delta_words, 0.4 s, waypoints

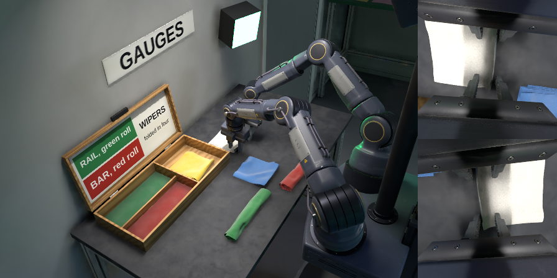R 92 1052 1355, -14 99 -5, -82 -9 56, 31. L 42 1051 1278, -1 99 15, 83 9 -55, 35. Base. Camera 1068, -4 62 79, 100 7 0

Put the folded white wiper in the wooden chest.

R down 1 away 1 tipaway 0 L down 1 close 5 B500500500
